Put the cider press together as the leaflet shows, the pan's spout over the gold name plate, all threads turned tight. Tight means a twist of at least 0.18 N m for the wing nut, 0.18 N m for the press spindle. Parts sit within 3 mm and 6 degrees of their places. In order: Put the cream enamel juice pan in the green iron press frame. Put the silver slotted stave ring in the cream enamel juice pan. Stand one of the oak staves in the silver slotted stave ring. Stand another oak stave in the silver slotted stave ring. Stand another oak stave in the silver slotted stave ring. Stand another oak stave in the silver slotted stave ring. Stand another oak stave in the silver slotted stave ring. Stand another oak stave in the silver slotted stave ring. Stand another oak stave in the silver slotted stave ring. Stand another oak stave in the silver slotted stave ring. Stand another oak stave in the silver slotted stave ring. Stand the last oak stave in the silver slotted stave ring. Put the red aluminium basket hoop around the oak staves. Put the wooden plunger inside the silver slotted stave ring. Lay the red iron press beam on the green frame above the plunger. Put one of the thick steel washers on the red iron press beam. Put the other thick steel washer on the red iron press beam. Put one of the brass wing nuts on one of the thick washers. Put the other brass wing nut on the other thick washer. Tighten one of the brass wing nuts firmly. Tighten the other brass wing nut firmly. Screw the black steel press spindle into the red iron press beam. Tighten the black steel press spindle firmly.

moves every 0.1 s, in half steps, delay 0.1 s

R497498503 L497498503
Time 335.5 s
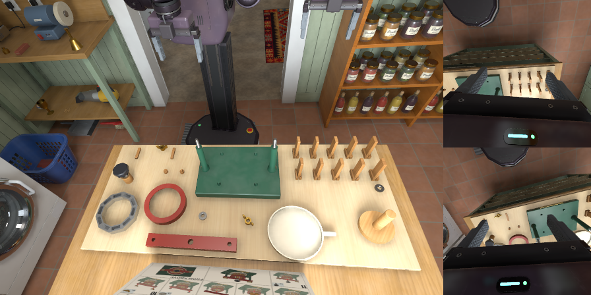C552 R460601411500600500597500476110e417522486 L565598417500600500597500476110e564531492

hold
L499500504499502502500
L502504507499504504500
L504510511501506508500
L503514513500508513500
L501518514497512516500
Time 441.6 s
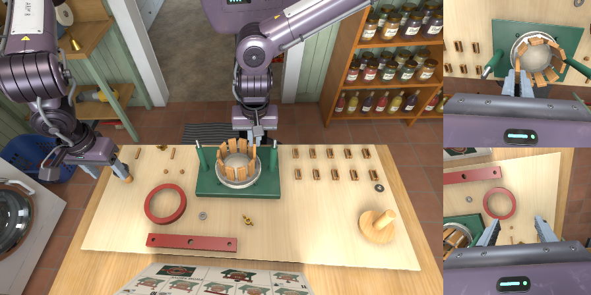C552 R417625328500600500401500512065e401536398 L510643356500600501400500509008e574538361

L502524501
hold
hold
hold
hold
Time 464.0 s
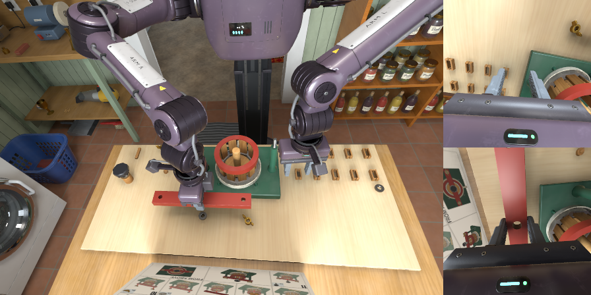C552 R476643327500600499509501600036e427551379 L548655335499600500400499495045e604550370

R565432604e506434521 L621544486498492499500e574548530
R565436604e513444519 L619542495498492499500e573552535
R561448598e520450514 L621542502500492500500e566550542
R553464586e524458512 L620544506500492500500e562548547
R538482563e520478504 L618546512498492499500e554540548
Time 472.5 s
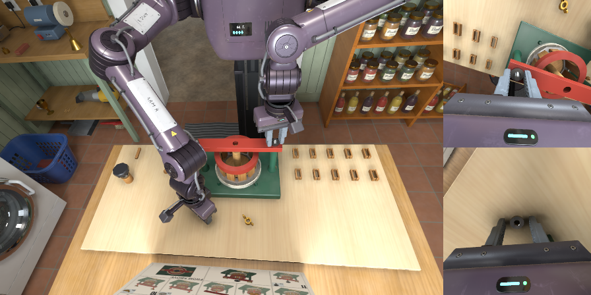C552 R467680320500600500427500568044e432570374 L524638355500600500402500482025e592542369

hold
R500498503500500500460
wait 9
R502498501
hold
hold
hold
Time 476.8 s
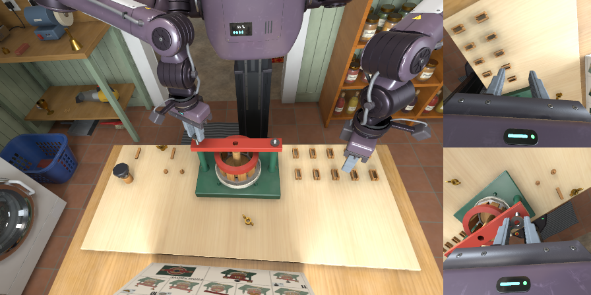C552 R469632360500600500418500558025e408541397 L568638335500600500448500415044e619545383

R496520499
R499524502
R500522503
R499516502
R499508502
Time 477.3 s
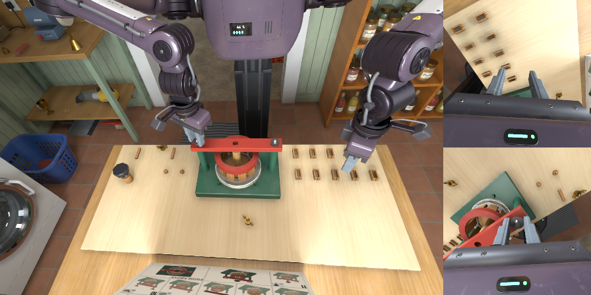C552 R468638360500600500418500558025e408543396 L568638335500600500448500415044e619545383

R500502503
hold
hold
R500498503500500500515
hold
hold
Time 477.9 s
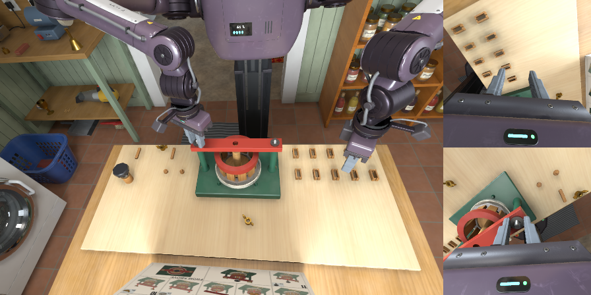C552 R468638360500600500418500558025e408543396 L568638335500600500448500415044e619545383

R499500502
hold
hold
R500490503 L492504501
R500474503 L475512495
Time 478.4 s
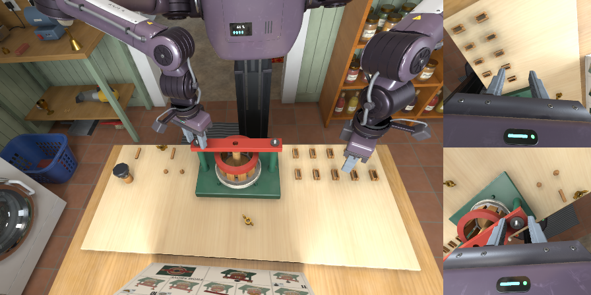C552 R468638360500600500418500558040e408543396 L567639335500600500448500415044e619545383

R493460505499504502500 L452522486
R483452512500508500500e491474526 L423536477
R465468526500516500504e478482539 L402548470
R444504542500526500500e457512548 L395552470498500499500
R428538552500534500500e448538553 L391552469
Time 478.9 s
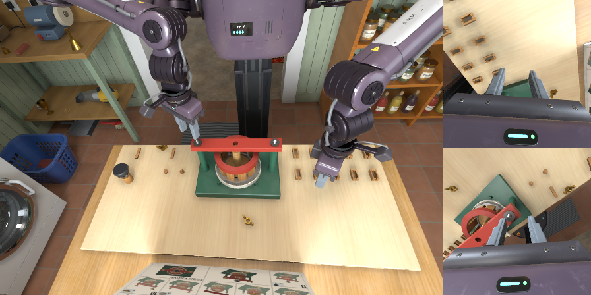C552 R461631365500600500426500568040e402541405 L546650328500600501448501415044e600550369

R423560555500536500500e443554559 L389552467
R425574555500536500500e449560561 L391554469
R430580553500536500500 L393554468
R434582551500534500500e461576569 L398552469
R436584551502532501500e467586571 L401550469
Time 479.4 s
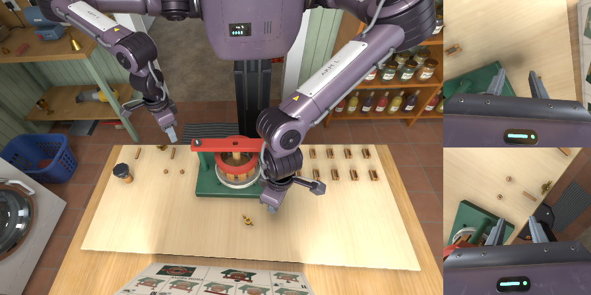C552 R440651379501600500454500589044e387559425 L515665319501600501448501415044e568563361

R438584550500532503500e476576576 L418540473
R440580547499530502500e488552573 L447528482
R454564537499524502500e495530556 L474514491
R471542525499516502500 L493502496
R486522514500510500500
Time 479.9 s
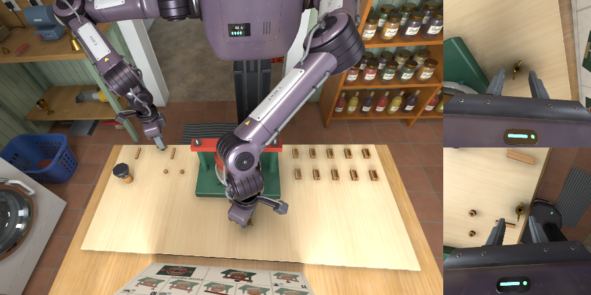C552 R425671390500600500477500597044e384572443 L501672314500600500448500415044e550572363

hold
hold
R502498501
hold
hold
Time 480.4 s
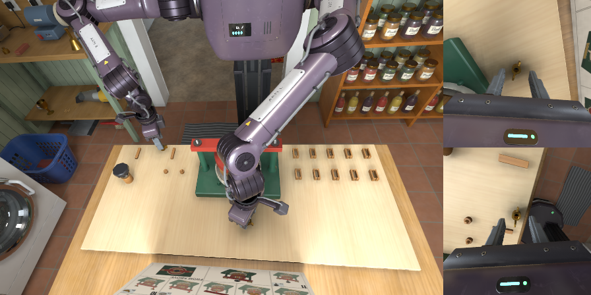C552 R425672390500600500479500598044e384573444 L501672314500600500448500415044e550572363

hold
R504498501 L507498504
hold
hold
L502498504
hold
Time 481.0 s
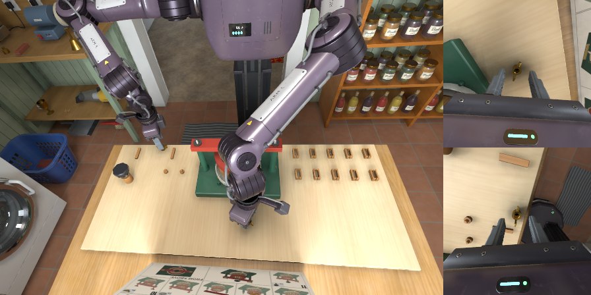C552 R425672390500600500479500598044e384573444 L502672314500600500448500415044e551572363

R502502501 L502500504
R500516500499496502500 L501516506
R498528499499492502500 L501532506
R498530499500494500500 L499534504
R499526502500498500460 L502526504500500500460e488534508
R502514504500500500460 L503512503499500502460
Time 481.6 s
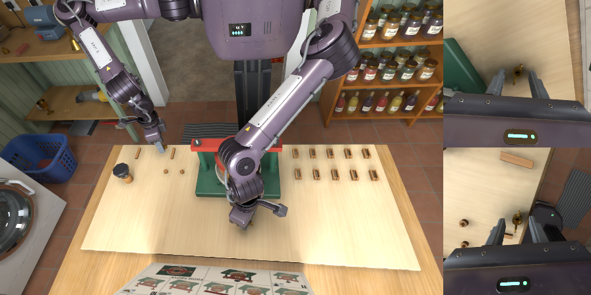C552 R424678390500600500475500597044e384573440 L501679315500600500448500415044e549577364

R503502503500500500460 L505502504500500500460
L505498504500500500500
R502498501500500500460 L502498504500500500460
R502498501500500500473
hold
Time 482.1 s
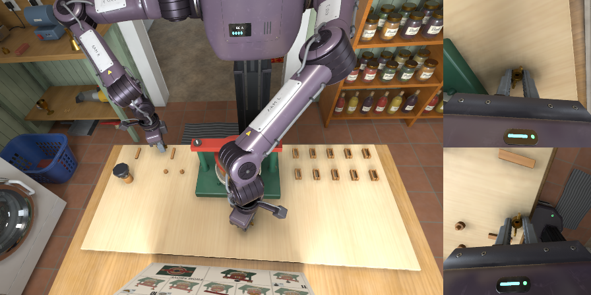C552 R424680390500600500475500597019e384573440 L501680315500600500448500415019e548578364

L505498504
hold
L503498503
hold
hold
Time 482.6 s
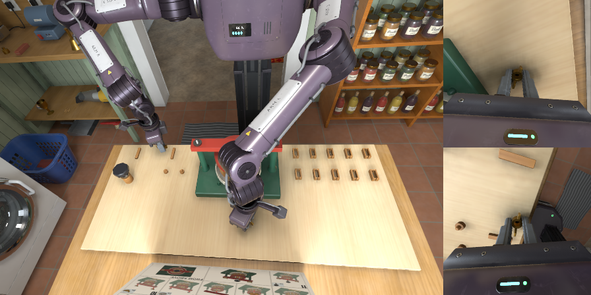C552 R424680390500600500475500597019e384573439 L501680315500600500448500415019e549578364

R502482501 L503480503
R506464499499492502500 L505458507500496500500
R516448493500466500500 L513428522500480500500
R530438486500436500500 L523404538500460500500
R539434478500412500500e502492463 L535392552500440500500e581436487
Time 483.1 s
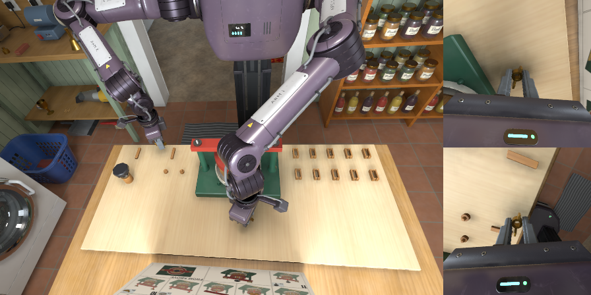C552 R426671388500600500458500591019e384572440 L502668317500600500457500410019e559569361

R544436472500398500500 L541394566500424500500e581420500
R545442475502396501500 L544400576502414501500e573418509
R543444473500398500500 L544408581503408500500e567418520
R543448473500398500500 L548416587503404500500e567438522
R542450475500398500500 L549422588503402500500e566448527
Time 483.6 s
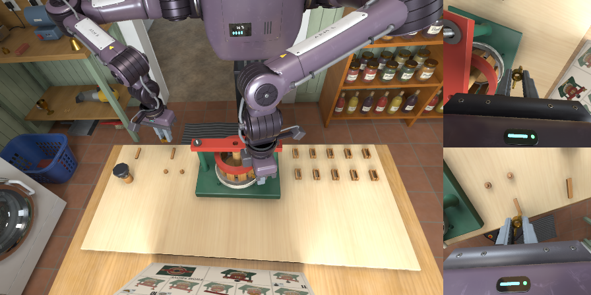C552 R438655381500600500401500516019e386566426 L513641336500600499533499406019e581548364

R546450473500396500500e522452443 L548436579502408501500e554438535
R546452473500396500500e526442444 L542454571503418500500e542438537
R544452472500394500500e532438449 L530478554503438500500e528468523
R544454472500394500500e534444453 L519500534503462500500e518498507
R543456471500394500500e536452457 L510508516500482500500
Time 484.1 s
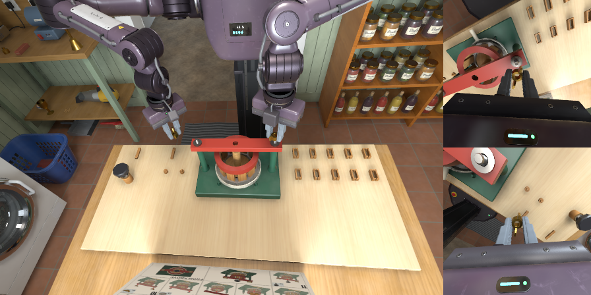C552 R450641373500600500434500424019e394552412 L524629354500600500587500451019e593537372

R544460472501392498500e539448462 L505504507500494500500
R546462473501392498500e542446465
R546462473500394500500e544454466
R545468475500396500500e543464468
R543474473500398500500e541470469
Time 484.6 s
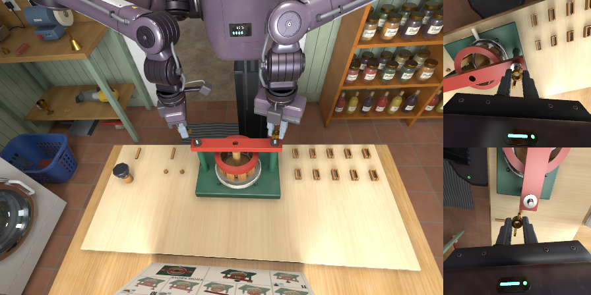C552 R462631364500600500531500405019e405539403 L524630355500600500590500456019e593538372

R534488479500420500500e533480473
R522504487498448499500
R511508496498474499500
hold
hold
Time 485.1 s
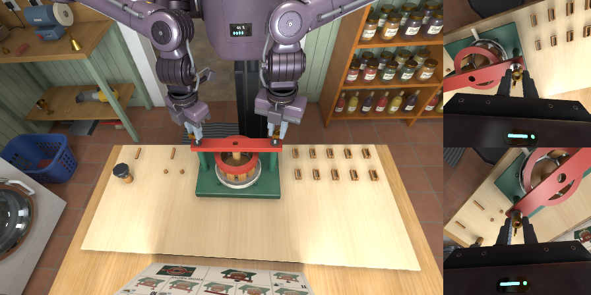C552 R469630360500600500576500435019e410536399 L524630355500600500590500456019e593537372

R500498503500500500500
hold
hold
hold
R500500503 L499500502
hold
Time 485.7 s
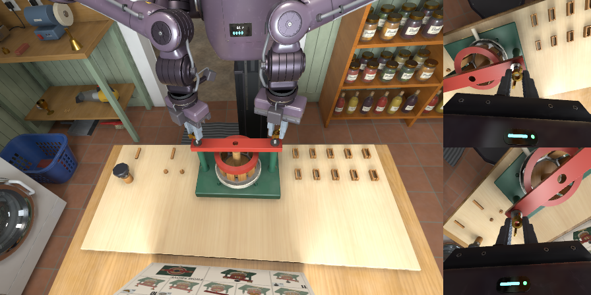C552 R469630360500600500576500435019e410536399 L524630355500600500590500456019e593538371

R500500503
hold
hold
R500504503 L500504503
R500510503 L499510504
R500516503 L499518504
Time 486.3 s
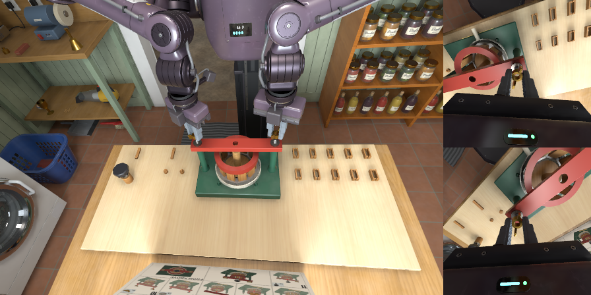C552 R468631360500600500576500435019e410537399 L524631355500600500590500456019e593538371

R500520503 L500520503
R500516503 L503518503
R500510503 L503512503
R502504501 L502506504
hold
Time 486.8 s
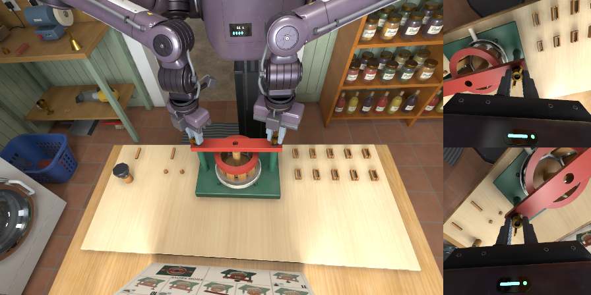C552 R468635360500600500576500435019e410538397 L524635355500600500590500456019e592540370

hold
R502502501500546500500 L500502503500548500500
R502502501500594500500 L500502503500594500500e491482505
R502502501500610500500 L500502503501608498500
R502502501500610500500e499512494 L500502503501610498500e488478508
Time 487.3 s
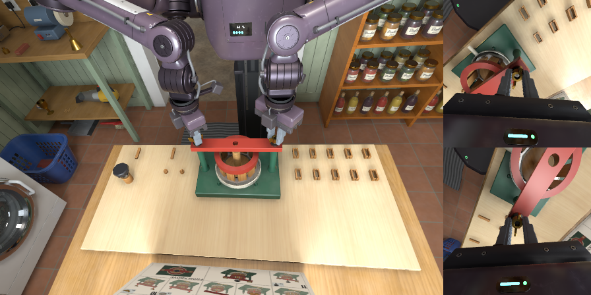C552 R468635360500600500520500402019e409541397 L524635355500600500544500410019e591537371

R502502501500610500500 L500502503500610500500
R502502501498612499500 L502502504500612500500
R502502501498612499500e498510496 L502502504500612500500e487476510
R502502501500610500500e504492498 L502500504500610500500
R502502501500610500500 L502500504500610500500
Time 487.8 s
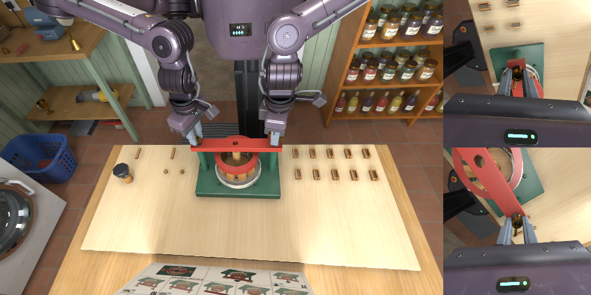C552 R468635360500600500432500427019e408542397 L524635355500600500452500412019e588531374

R502502501499610502500e502506494 L502500504500610500500
R502502501500612500500 L502500504500610500500
R500502503500612500500e505494497 L502500504500610500500e478476513
R500502503500610500500 L502500504500610500500
R500502503499610502500e501504496 L502500504500610500500
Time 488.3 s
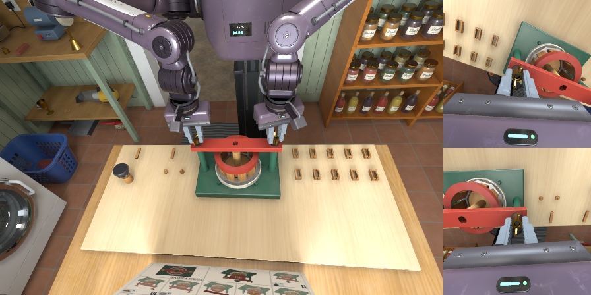C552 R468635360500600500403500524019e408543396 L524635355500600500400500499019e584524377

R502502501500612500500 L502500504498610499500e488492505
R502502501500612500500e507494498 L502500504500610500500
R502502501500610500500 L502500504500610500500e497502497
R502502501499610502500 L500500503500610500500
R502502501500610500500e499508494 L500500503501610498500e498506496
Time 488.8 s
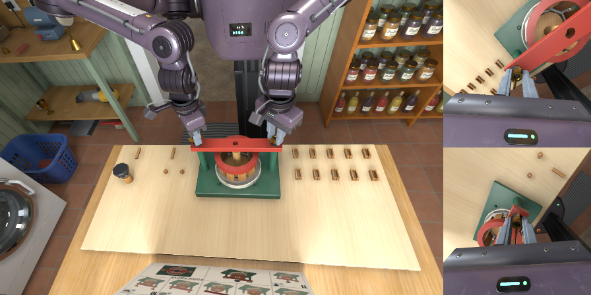C552 R468635360500600500473500596019e408543396 L524635355500600500451500587019e582522379

R502502501500610500500e506492499 L500500503500610500500
R502502501500612500500 L500500503500610500500e500504497
R502502501500612500500 L500500503500610500500
R502502501500610500500e499508494 L500500503500608500500e499504494
R502502501498610499500e506490499 L502500504500610500500
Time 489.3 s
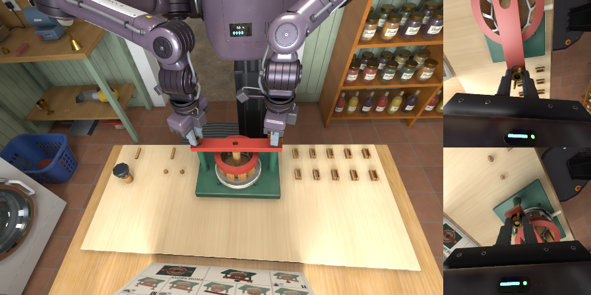C552 R468635360500600500571500571019e408544396 L524635355500600499551501586019e582522379

R502502501500610500500 L502500504501610498500e488492505
R502502501500604500535 L502500504501602498535
R502502501500564500500 L502500504501562498500
R502502501499522502500 L502500504500520500500
hold
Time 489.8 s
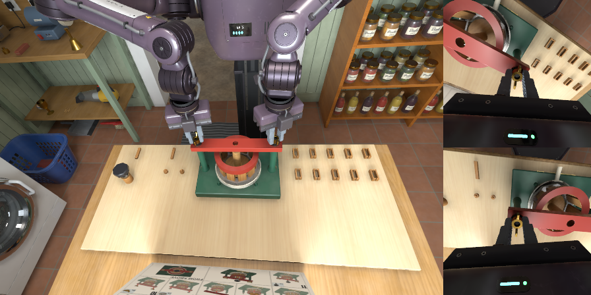C552 R468635360500600500600500508020e408544396 L524636355500600500595500532022e580520381

hold
hold
hold
hold
R502498504498492499500e502494501 L502498501500492500500
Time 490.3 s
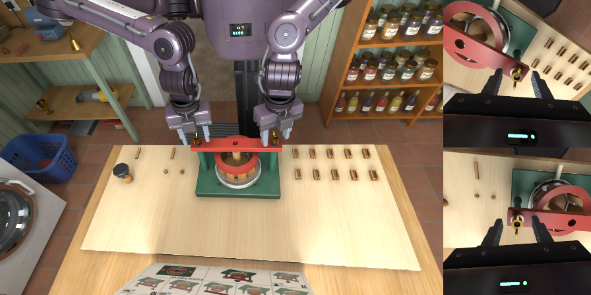C552 R468636360499600500600501508054e408544396 L524636356500600500595500532054e580520381

R502498504500454500500e504488501 L502500501500454500500
R502498501500412500500 L500500503500412500500
R502498501500394500500e507488501 L500500503500394500500
R502498501500392500500 L502498501499392502500
R502498501500392500500 L503498503499390502500e514522486
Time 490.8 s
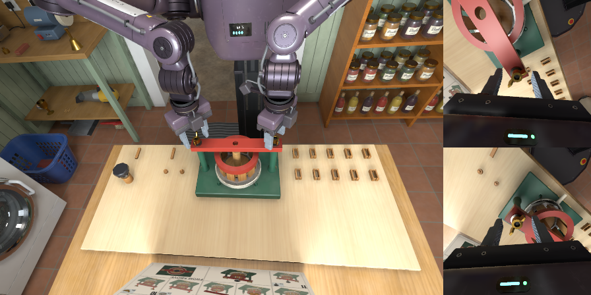C552 R468636360500600500566500575054e409541397 L524636355500600500545500589054e584525377

R502498504500392500500 L503500503500390500500
R502498504500392500500e513482500 L500500503500392500500
R500500503499390502500 L500500503500392500500
R502498501499390502500 L502498501500390500500
R502498501500392500500e511484499 L502498501499390502500e509524489
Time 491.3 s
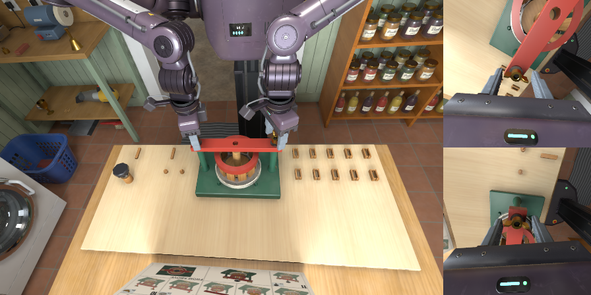C552 R468636360500600500467500595054e411537398 L524636355500600500444500583054e588532373

R502498501500392500500 L502498501499392502500
R500498503500392500500e501504496 L502500504500392500500
R502498501500392500500 L500500503500390500500
R502500501500392500500 L499498502500390500500e505520491
R500500503500392500500e500504497 L502498501500392500500
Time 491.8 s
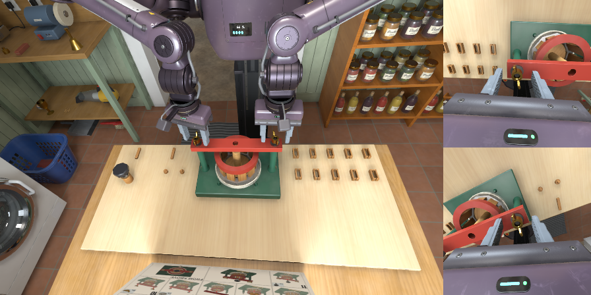C552 R468636360500600500402500519054e412535398 L524636355500600500400500492054e591537371

R500498503500392500500 L503498503500392500500
R500498503500392500500 L502500504500390500500
R502498501500390500500e503502497 L500500503500392500500e495506496
R502498501500390500500 L502500501500392500500e492494501
R500498503500392500500e503500497 L500498503500390500500
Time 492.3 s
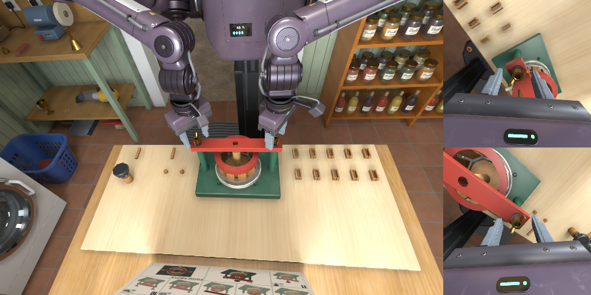C552 R468636360500600500435500424054e412535398 L524636355500600500457500410054e592540370

R502498504500392500500e498508496 L500498503500390500500e497502497
R502498501500392500500 L502498501500392500500e494496501
R502498501500392500500e503498497 L502498501500392500500
R502498501500392500500 L500500503500390500500e498500499
R502500501500390500500e500506497 L502500501500390500500e497498500
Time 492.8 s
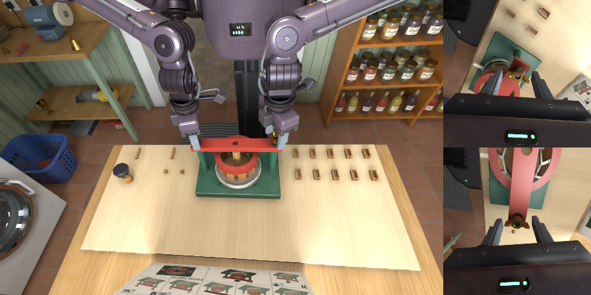C552 R468635360500600500533500405054e412535398 L524636355500600500557500418054e592541369

R500498503500398500460 L502498504500398500460
R500498503500438500460 L500498503500438500460
R502498504500480500460 L502498501500480500460
hold
R502498501 L502500504500500500461
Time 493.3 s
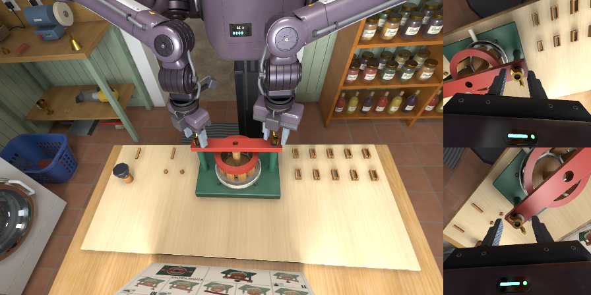C552 R468635360500600500573500432044e412535398 L524635355500600500589500455024e593542369

R502498501500500500460
R502500501500500500470 L500500503
hold
hold
hold
R502500501500546500500 L500500503500548500500e495488503
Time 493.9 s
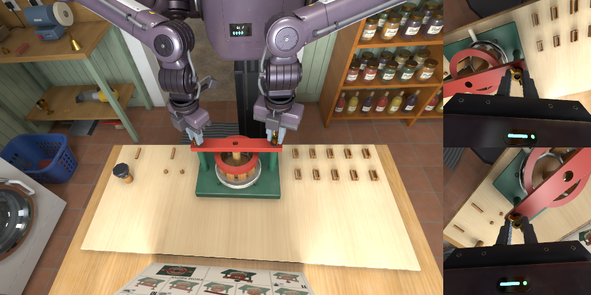C552 R468635360500600500573500432019e412535398 L524635355500600500589500455019e593542369

R502500501500594500500 L500500503500594500500
R502500501500610500500 L500500503500608500500
R502500501500610500500 L500500503500608500500e491478508
R502500501500610500500 L500500503500610500500
R502500501500610500500 L500500503500610500500
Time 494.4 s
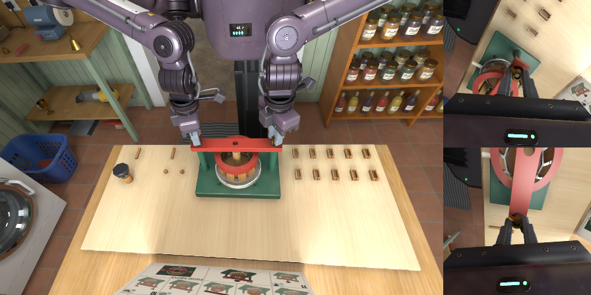C552 R468635360500600500494500400019e409540397 L524635355500600500522500402019e591537371

R502500501499610502500e498512493 L500500503500610500500e488478508
R502500501499610502500 L500500503500610500500
R502500501500610500500 L500500503500608500500
R502500501500610500500e498510496 L502500504500610500500e484476510
R502500501499610502500e504492498 L502500504500610500500
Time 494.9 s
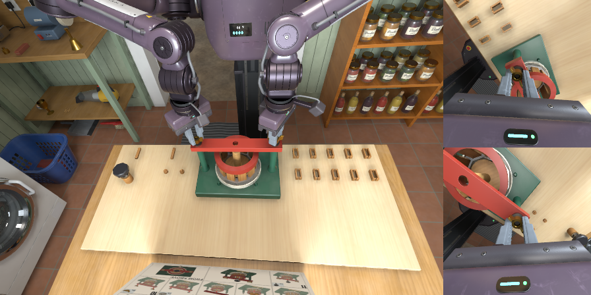C552 R468635360500600500410500457019e408543396 L524635355500600500426500433019e588530374

R502500501499608502500e507490498 L502500504500610500500
R502500501500608500500 L502500504500610500500
R502500501500610500500e498510496 L502500504501610498500
R502500501499610502500e504492498 L502500504501610498500
R502500501499610502500e504492498 L502500504500608500500
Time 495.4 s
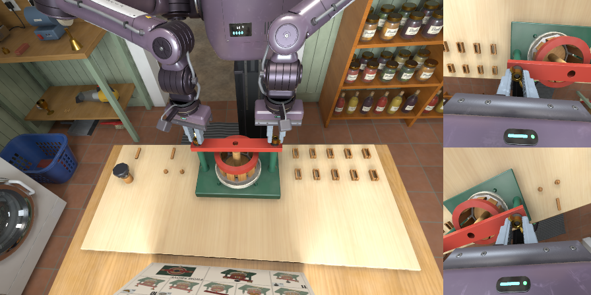C552 R468635360500600500418500557019e408543396 L524636355500600500405500532019e584524378

R502500501499610502500 L502500504500608500500e491492505
R502500501500608500500 L502500504500610500500e496502499
R502500501500610500500e504494498 L502500504500610500500e499504494
R502500501499610502500 L502500504500610500500e497502497
R502500501499610502500e503504497 L502500504500610500500e498504496
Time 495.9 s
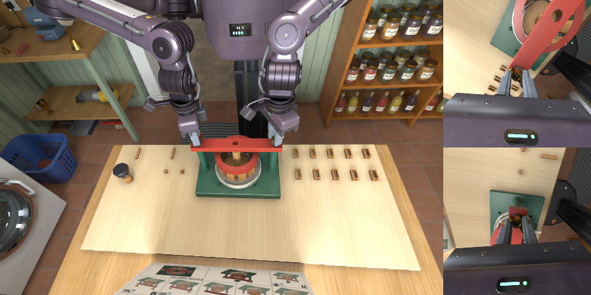C552 R468635360500600500509500600019e409543396 L524636355500600500481500598019e583522379

R502500501500610500500 L502500504500610500500e497502497
R502500501500610500500e504494498 L502500504500610500500e497504497
R502500501498610499500 L502500504500610500500e496502499
R502500501499610502500e500506497 L502500504500610500500e497504497
R502500501500602500535 L502500504501602498535
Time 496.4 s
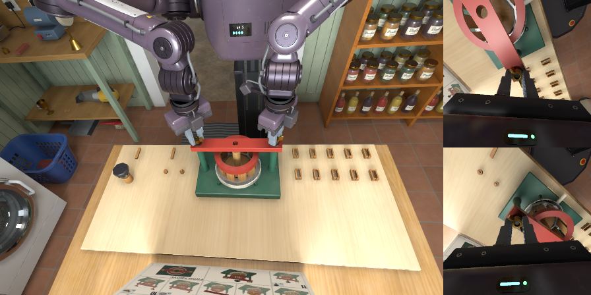C552 R468636360500600500591500541019e408543396 L524636355500600500577500564019e583522379

R502500501500562500500 L502500504500562500500
R502500501499520502500 L500500503500520500500
hold
hold
L502498501
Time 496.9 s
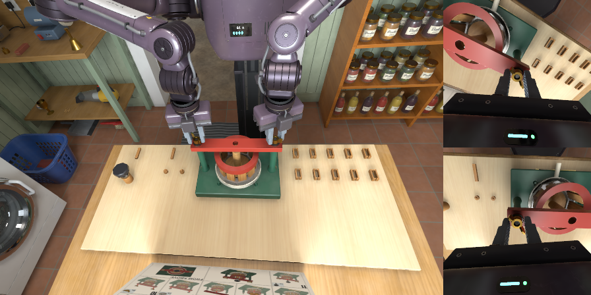C552 R468636360499600500600501503041e408544396 L524636356500600500595500531038e581521380

hold
R502498504
R502498504500492500500 L503498503500492500500
R502498501500452500500e506488499 L503498503500452500500
R502498501500408500500 L502500501500408500500
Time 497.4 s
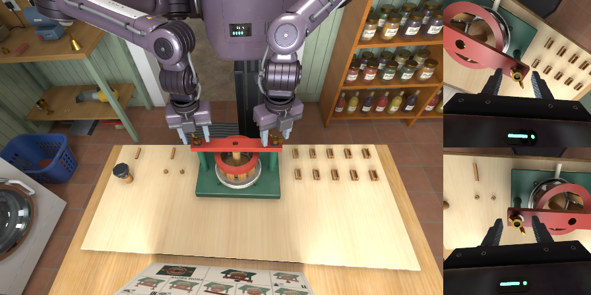C552 R468636360499600500599500511054e408543396 L524636356500600500592500538054e582522379

R502498501500390500500 L502500501500390500500
R502500504500388500500e506488502 L502500501500388500500
R502498504500388500500 L502498501498388499500
R500498503500388500500e510484501 L500498503498388499500
R502498501500386500500 L500500503499386502500
